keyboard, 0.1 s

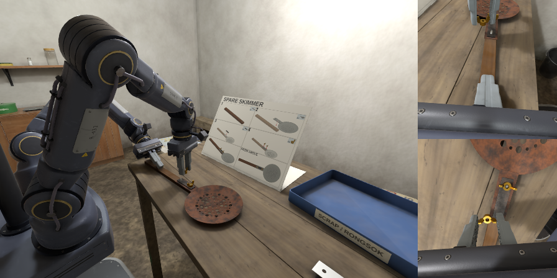R -95 344 617, 0 100 1, -49 0 -87, 29. L -209 371 703, 60 55 -58, -70 1 -72, 0. Base. Camera 400, -1 35 94, 100 3 0

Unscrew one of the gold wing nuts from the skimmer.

R> d9 f5 w9 e6 x8
